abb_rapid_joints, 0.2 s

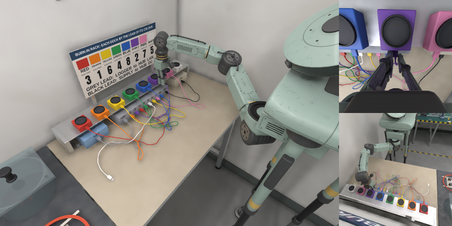R joints 43 112 -87 69 110 -100 27, 821 -66 962, 1 0 -100, 3 -100 0, 11. Torso joints 578. Base. Camera 150 638 1582, 49 -56 -67, -76 -66 -1
MoveAbsJ [43.4,111.8,-87.0,69.2,109.6,-99.7,26.7], vmax, fine, tool0;
g_MoveTo 11.4;
Set_torso [578.4];
Set_base [0.0,0.0,0.0];

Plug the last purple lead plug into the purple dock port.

MoveAbsJ [43.2,111.9,-87.2,69.2,109.6,-100.1,26.7], vmax, fine, tool0;
g_MoveTo 25.6;
Set_base [0.1,0.0,0.0];
